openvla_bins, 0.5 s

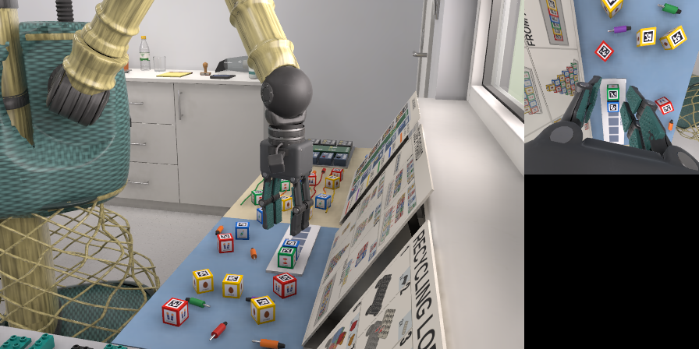R 43 81 947, 1 96 29, -84 -15 52, 44. Base. Camera 1168, 0 -96 -29

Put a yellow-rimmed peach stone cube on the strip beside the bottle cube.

112 155 69 128 194 149 100 128 128 128
